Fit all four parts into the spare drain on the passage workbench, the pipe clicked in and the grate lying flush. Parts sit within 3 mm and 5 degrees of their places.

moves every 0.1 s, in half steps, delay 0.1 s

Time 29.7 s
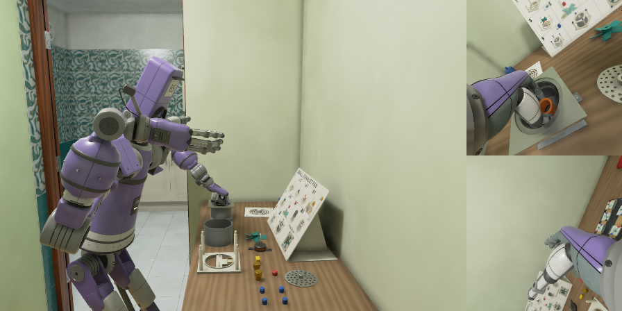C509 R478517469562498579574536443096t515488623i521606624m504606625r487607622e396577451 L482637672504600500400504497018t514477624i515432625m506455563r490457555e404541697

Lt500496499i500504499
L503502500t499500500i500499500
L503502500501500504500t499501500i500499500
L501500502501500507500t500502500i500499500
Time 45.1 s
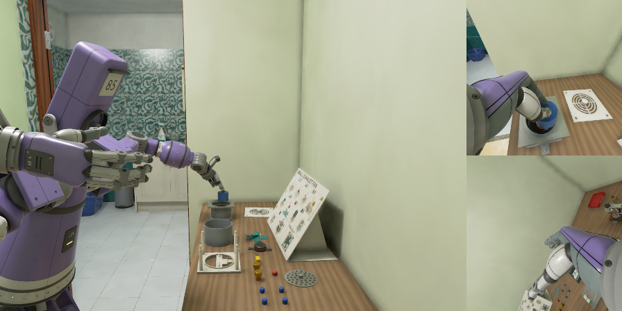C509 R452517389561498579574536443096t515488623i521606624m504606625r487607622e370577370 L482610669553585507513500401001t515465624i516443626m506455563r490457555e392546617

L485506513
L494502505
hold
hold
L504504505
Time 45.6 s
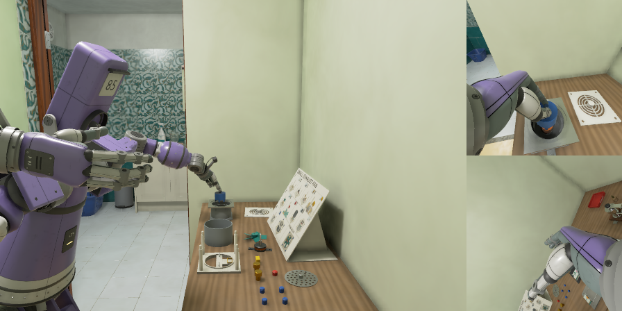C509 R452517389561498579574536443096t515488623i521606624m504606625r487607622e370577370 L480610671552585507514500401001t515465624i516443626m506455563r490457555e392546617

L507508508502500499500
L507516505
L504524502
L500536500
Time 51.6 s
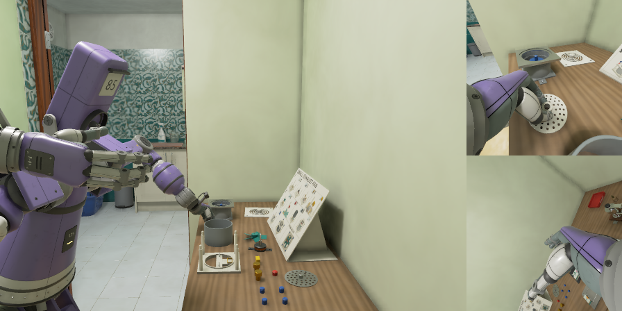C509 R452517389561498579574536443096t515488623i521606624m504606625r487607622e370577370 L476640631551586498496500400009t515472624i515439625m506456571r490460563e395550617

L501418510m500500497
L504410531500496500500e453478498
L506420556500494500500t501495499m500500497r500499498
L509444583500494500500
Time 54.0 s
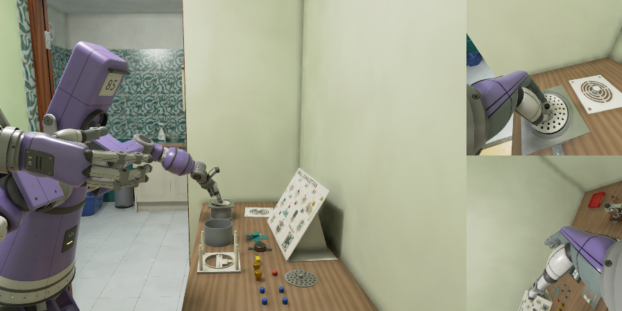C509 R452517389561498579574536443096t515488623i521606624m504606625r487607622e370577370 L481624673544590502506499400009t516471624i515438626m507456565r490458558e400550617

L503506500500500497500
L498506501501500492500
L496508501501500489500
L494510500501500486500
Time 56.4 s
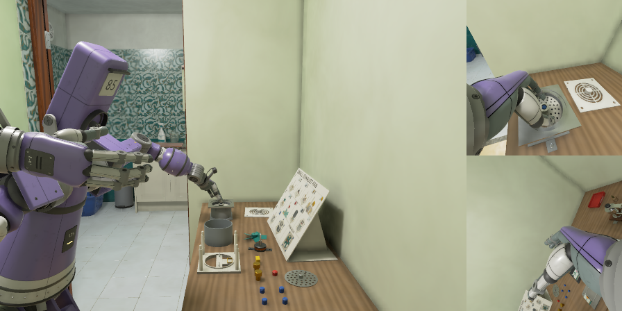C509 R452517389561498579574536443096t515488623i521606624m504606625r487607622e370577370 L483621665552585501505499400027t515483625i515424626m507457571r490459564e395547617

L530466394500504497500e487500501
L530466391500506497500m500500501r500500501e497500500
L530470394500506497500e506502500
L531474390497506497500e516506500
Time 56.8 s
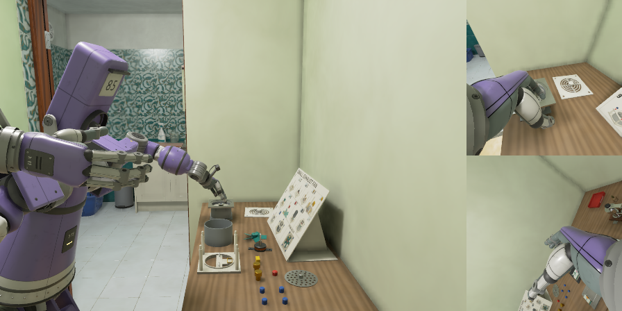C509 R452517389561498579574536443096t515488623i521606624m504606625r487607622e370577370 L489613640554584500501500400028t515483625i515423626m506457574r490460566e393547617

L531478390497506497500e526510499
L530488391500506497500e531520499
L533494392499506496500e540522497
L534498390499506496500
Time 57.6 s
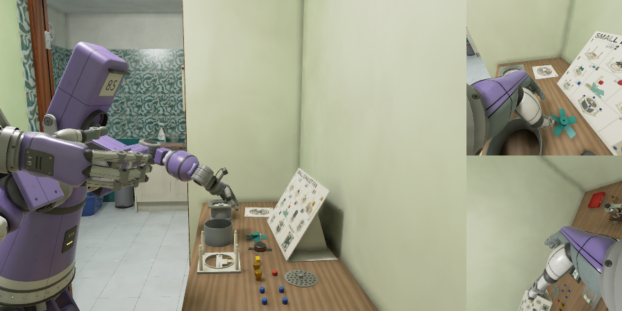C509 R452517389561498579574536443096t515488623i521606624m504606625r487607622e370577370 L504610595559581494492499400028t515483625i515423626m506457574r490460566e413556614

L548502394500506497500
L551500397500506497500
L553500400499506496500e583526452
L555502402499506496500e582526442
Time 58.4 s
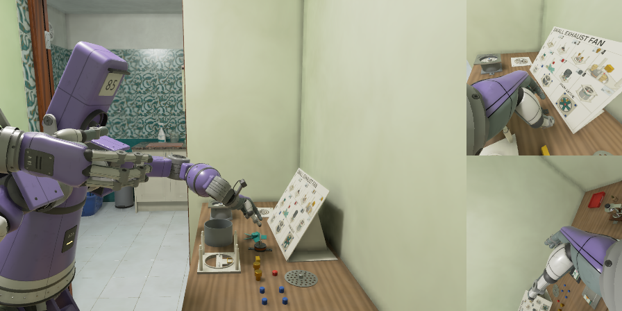C509 R452517389561498579574536443096t515488623i521606624m504606625r487607622e370577370 L526613553562578489484499401028t515483625i515423626m506457574r490460566e446570591

L553550411500506497500
L551554416499506496500e545532418
L551556416499504496500e540528415
L549554420499504496500e536528413
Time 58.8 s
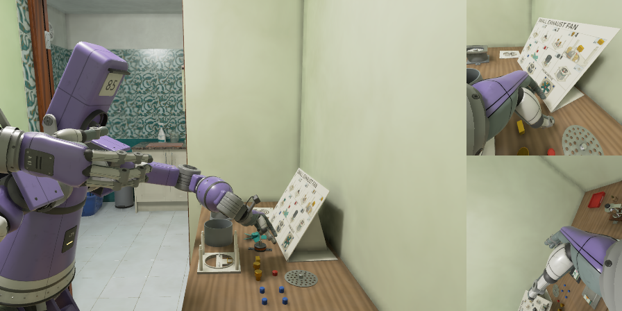C509 R452517389561498579574536443096t515488623i521606624m504606625r487607622e370577370 L537624535563577487481499402028t515483625i515423626m506457574r490460566e456577573

L543548431500504497500e527526421
L535540443
L527528458
L519524467
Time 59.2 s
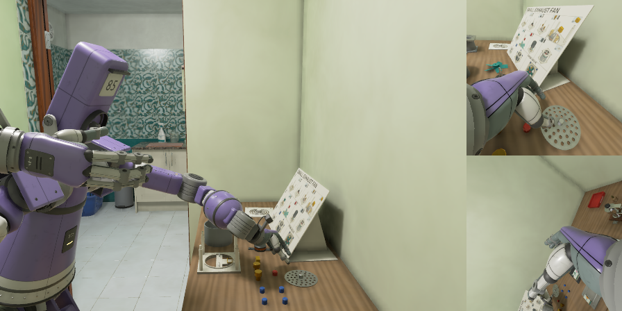C509 R452517389561498579574536443096t515488623i521606624m504606625r487607622e370577370 L544631523564576486479500402028t515483625i515423626m506457574r490460566e460581558

L511512482
hold
L501500502
hold
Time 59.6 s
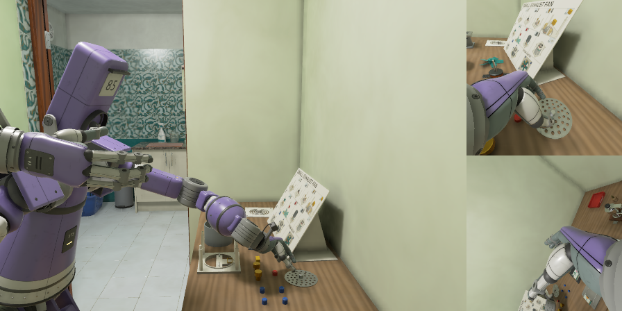C509 R452517389561498579574536443096t515488623i521606624m504606625r487607622e370577370 L546634519564576486479500402028t515483625i515423626m506457574r490460566e461582555

L501502502t500497500i500503500
L513512499t500494500i500505500
L526522496i500505500
L529530493502500499500t500495500i500505500
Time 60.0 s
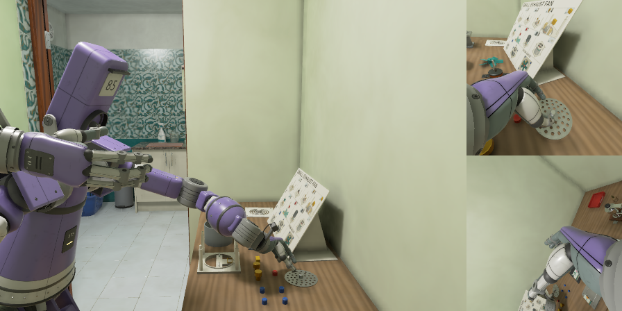C509 R452517389561498579574536443096t515488623i521606624m504606625r487607622e370577370 L548635520564576486479500402022t515479625i515427626m506457574r490460566e461583552

L524530495t500496500i500505500
L514528498t500495500i500505500
L506520500499500498500t500495500i500506500
L500512500t500495500i500506500
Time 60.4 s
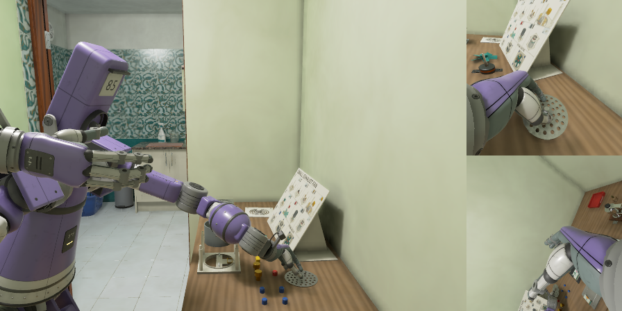C509 R452517389561498579574536443096t515488623i521606624m504606625r487607622e370577370 L552641519564576487479500402014t515474625i516433626m506457574r490460566e461585546

L500504500t500495500i500506500
Lt500495500i500506500
Lt500495500i500506500
Lt500495500i501506500
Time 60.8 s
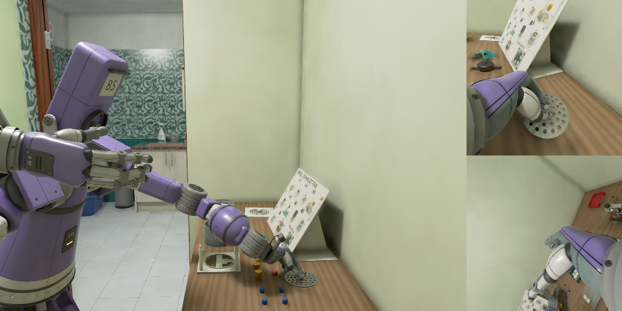C509 R452517389561498579574536443096t515488623i521606624m504606625r487607622e370577370 L552642519565575486479500402005t515468625i516440626m506457574r490460566e460586546

Lt500498499i500503499
Lt500494498i501506498r500500499
Lt501490496i502510496m500500497r500500497
Lt501487496i502512496
Lm500500497r500500497
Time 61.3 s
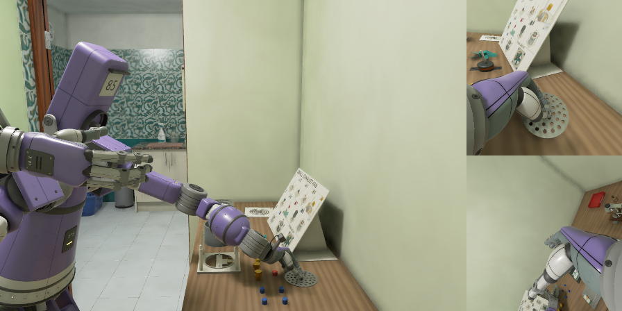C509 R452517389561498579574536443096t515488623i521606624m504606625r487607622e370577370 L552642519564575486479500402002t515466624i516443626m506456572r490460564e460586546

L500496500m500500497r500500497
L498480501m500500497
L497458503m500500497r500500497e506478522
L494430508e509464537
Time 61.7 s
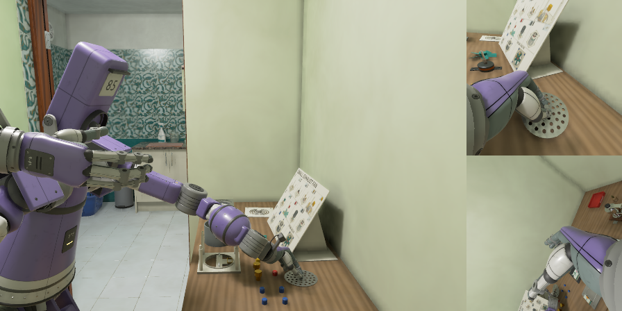C509 R452517389561498579574536443096t515488623i521606624m504606625r487607622e370577370 L552638519564575486479500402002t515466624i516443626m506456568r490460560e461584548

L488412513500498500500m500500497r500499497e508458543
L483396517500496500500e507456547
L482388519500496500500e504454547
L476388527m500500497r500499498e501454552
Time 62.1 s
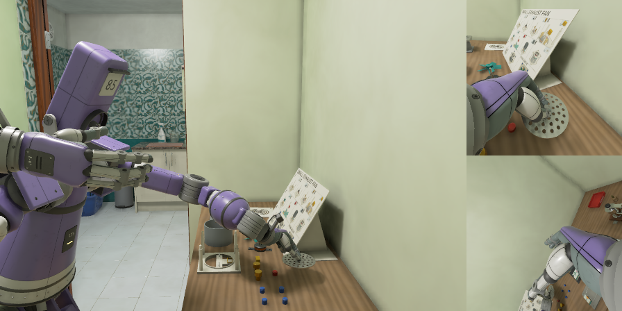C509 R452517389561498579574536443096t515488623i521606624m504606625r487607622e370577370 L549618522565575487481500402002t515466624i516443626m506456566r490459557e462575557

L466396537500496500500e495456558
L452416555500496500500e482464571
L440440571500496500500e469474586
L432468583501494502500t502488497m500499499r500499500e459486589
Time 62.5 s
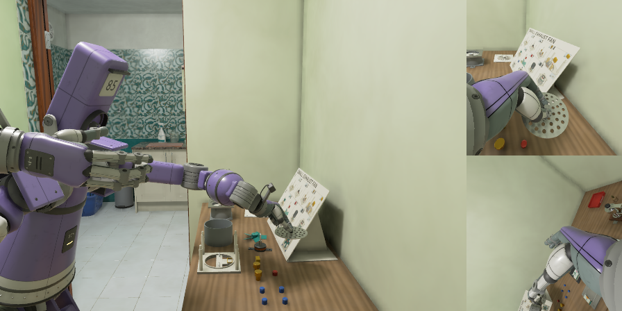C509 R452517389561498579574536443096t515488623i521606624m504606625r487607622e370577370 L540601533565575489483500401002t515466624i516443626m506456563r490458556e459568572

L429490589501494502500e450492589
L429498592498494501500e440492590
L430500593498494501500e433492585
L433500596e426484583
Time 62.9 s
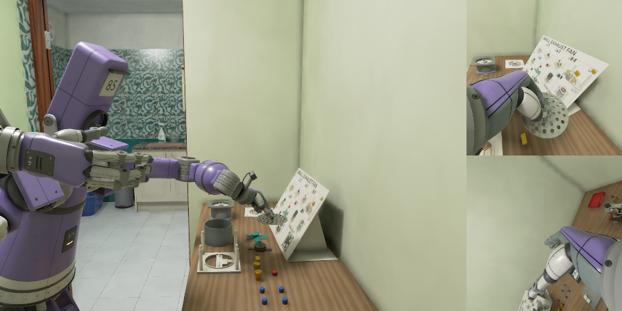C509 R452517389561498579574536443096t515488623i521606624m504606625r487607622e370577370 L525599551566575491487500401002t515466625i516442626m506455563r490457556e447566590

L434502598501496502500
L437500601500494500500
L439498601500494500500
L442498604500494500500
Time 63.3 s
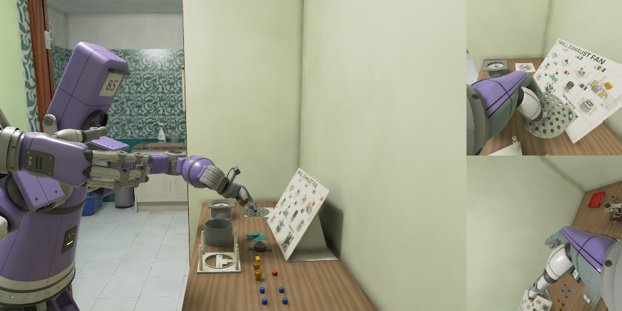C509 R452517389561498579574536443096t515488623i521606624m504606625r487607622e370577370 L514600569566575494490500400002t515466625i516442626m506455563r490457556e430562606

L445498601500494500500
L448500604501494502500
L451500604501494502500
L453498605500494500500
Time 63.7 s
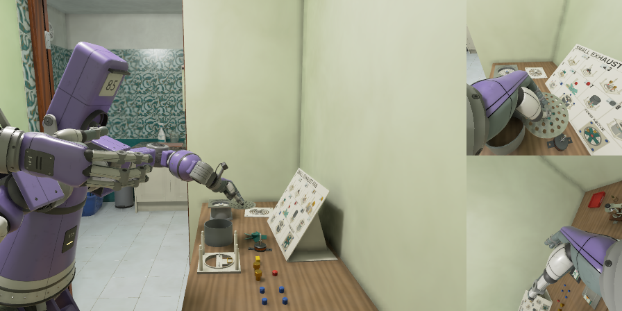C509 R452517389561498579574536443096t515488623i521606624m504606625r487607622e370577370 L503600591566575496494500400002t515466625i516442626m506455563r490457556e410554615

L455498606500494500500
L457498606e416470510
L459500611501494502500
L463502612500494500500
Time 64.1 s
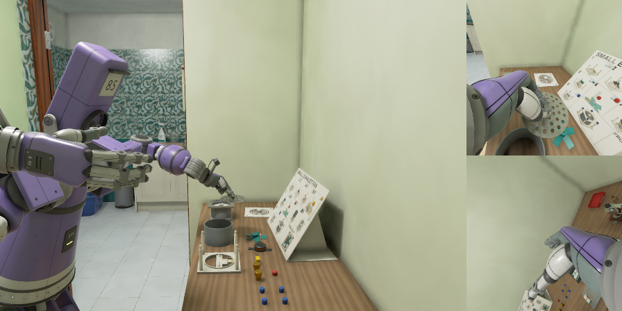C509 R452517389561498579574536443096t515488623i521606624m504606625r487607622e370577370 L494600613566575499497500400002t515466625i516442626m506455563r490457556e393547617

L469508610500494500500
L473516612500496500500
L474530607500496500500t503488496
L476540606500496500500
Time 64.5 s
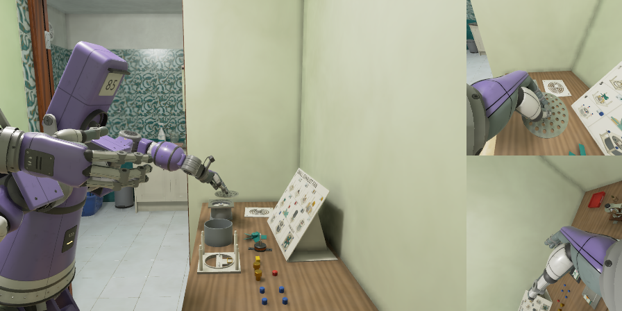C509 R452517389561498579574536443096t515488623i521606624m504606625r487607622e370577370 L488602636566575501501500400002t515466625i516442626m506455563r490457556e385544617

L479546601500496500500
L482550598501496502500
L484550594501496502500
L485546583500496500500
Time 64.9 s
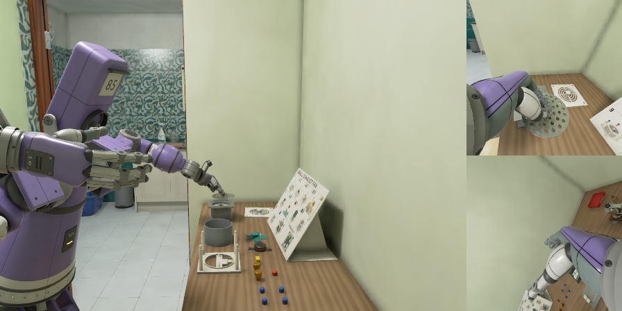C509 R452517389561498579574536443096t515488623i521606624m504606625r487607622e370577370 L483613659565576502503500400002t516466624i516442626m506455563r490457556e387545617

L487538570
L491530553
L495522539
L497512521
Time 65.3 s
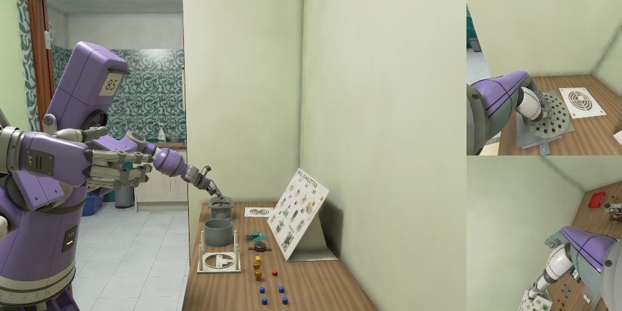C509 R452517389561498579574536443096t515488623i521606624m504606625r487607622e370577370 L481620671565576503504500400002t516466624i516442626m506455563r490457556e392548617

hold
hold
hold
L497504500504498505500
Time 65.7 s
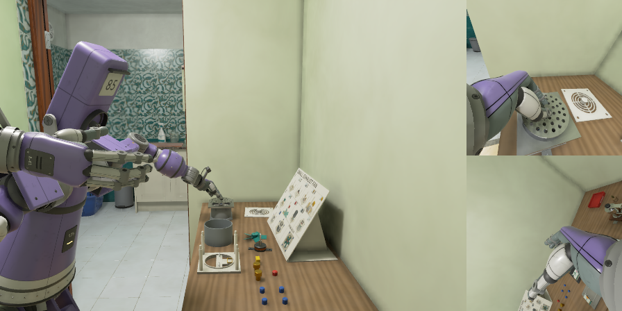C509 R452517389561498579574536443096t515488623i521606624m504606625r487607622e370577370 L481621672565576503504500400002t516466624i516442626m506455563r490457556e393548617

L494510500508498509500
L496514498
L499512498
L503508500
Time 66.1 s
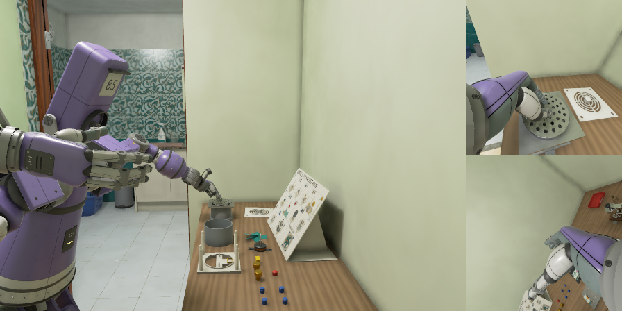C509 R452517389561498579574536443096t515488623i521606624m504606625r487607622e370577370 L480623672562578506505504400002t516466624i516442626m506455563r490457556e394549617

L506504500
L504504499500500497500
L502504499
L497504500500500494500
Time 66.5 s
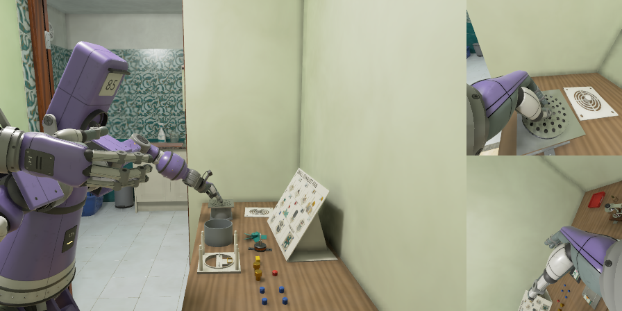C509 R452517389561498579574536443096t515488623i521606624m504606625r487607622e370577370 L481624672563577506505504400002t516466624i516442626m506455563r490457556e395550617

L496504501500500494500
Lt501489497i502512496
hold
hold
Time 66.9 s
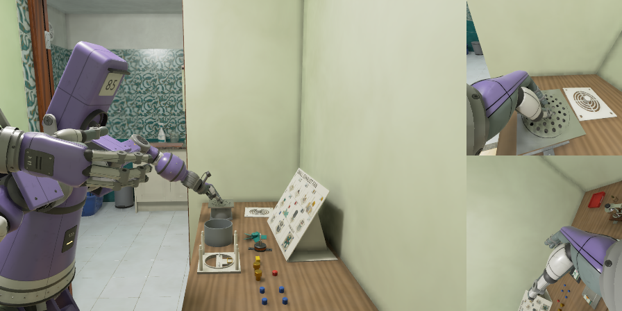C509 R452517389561498579574536443096t515488623i521606624m504606625r487607622e370577370 L481625672565576506505504400002t516466624i516442626m506455563r490457556e394550617

L500500500t500491498i501509497
L500498500t500497499i500503499
L500496500t500501500i500499500
Li500499500
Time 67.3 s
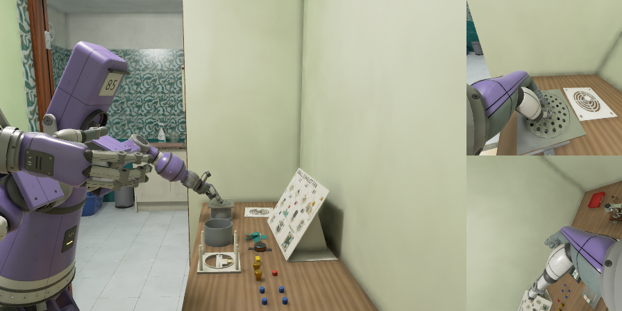C509 R452517389561498579574536443096t515488623i521606624m504606625r487607622e370577370 L481625672565576506505504400004t516467625i516441626m506455563r490457556e394550617

L500496500t501501500i500498500
L499494498t501502500i500498500
L500486500t500505500i499493500m500500502r500501502
L500472500t499510500i499489500r500501505
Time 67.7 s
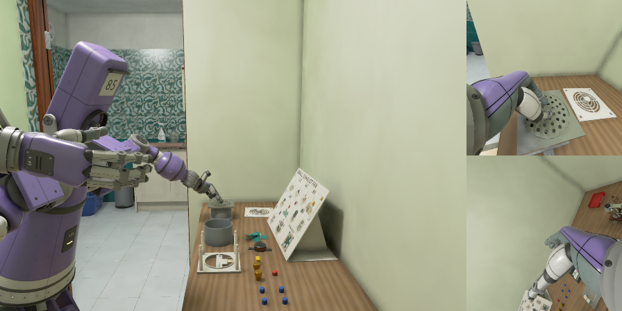C509 R452517389561498579574536443096t515488623i521606624m504606625r487607622e370577370 L481623672565576506505504400007t517469625i516439626m506455563r490457556e393549617

L496452498t499514500i499485500m500501507r500503506
L486432496t499516499i500484499m500503506r500502506
L479414494497500500500t499513499i500487499m500501506r500501505e449462494
L472408492m500500505
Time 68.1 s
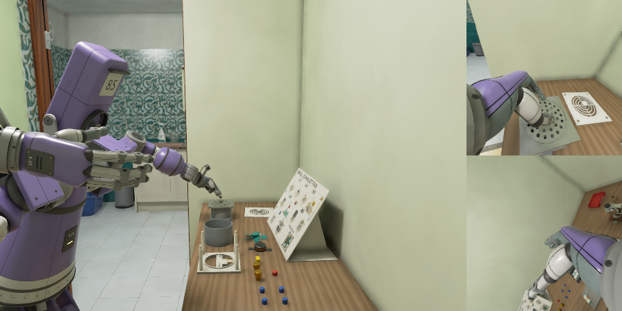C509 R452517389561498579574536443096t515488623i521606624m504606625r487607622e370577370 L478610672565576506506503400034t515487624i515419625m506457570r490460564e386543617

L456420486496502501500r500500502
L437440483
L430468481497502500500m500500501
L436490482
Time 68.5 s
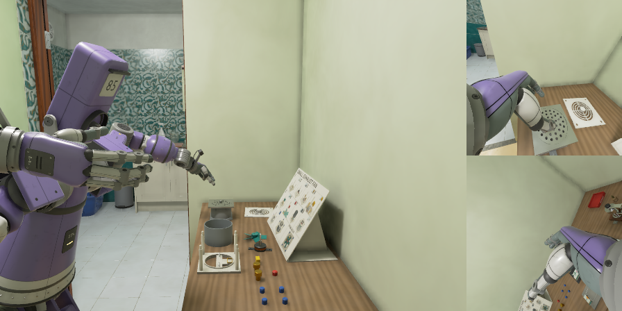C509 R452517389561498579574536443096t515488623i521606624m504606625r487607622e370577370 L467597669565576504505501400039t515491624i515416625m506457574r490460566e373534613

L447500485497500500500
L461502489
L478502496
hold
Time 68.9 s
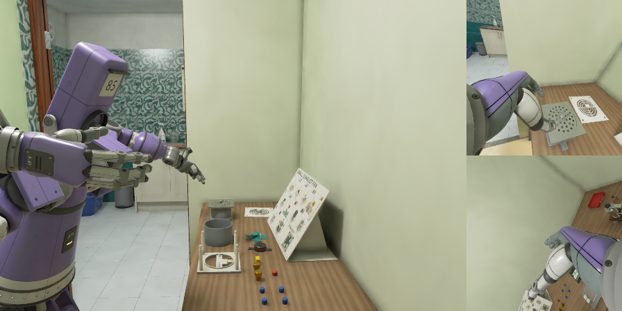C509 R452517389561498579574536443096t515488623i521606624m504606625r487607622e370577370 L458597666565576503505500400039t515491624i515416625m506457574r490460566e366532611

hold
L500500500
hold
hold
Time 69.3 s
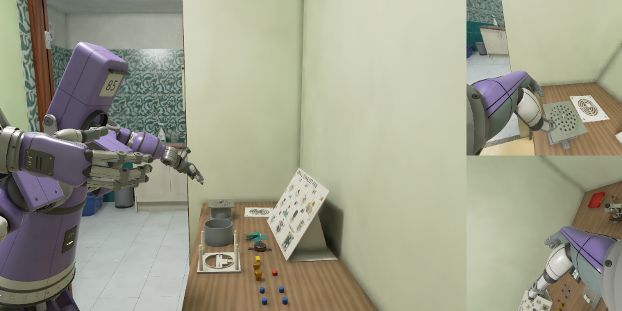C509 R452517389561498579574536443096t515488623i521606624m504606625r487607622e370577370 L458597666565576503505500400039t515491624i515416625m506457574r490460566e366532611

hold
hold
hold
hold
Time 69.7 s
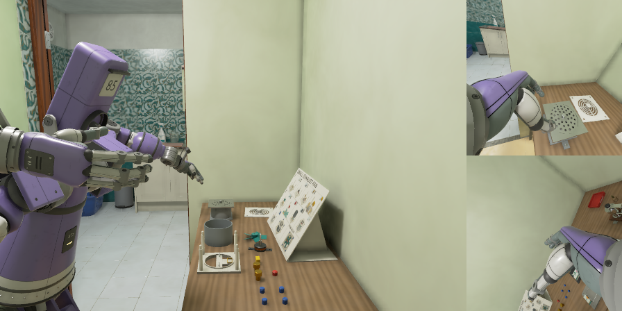C509 R452517389561498579574536443096t515488623i521606624m504606625r487607622e370577370 L458597666565576503505500400039t515491624i515416625m506457574r490460566e366532611

done
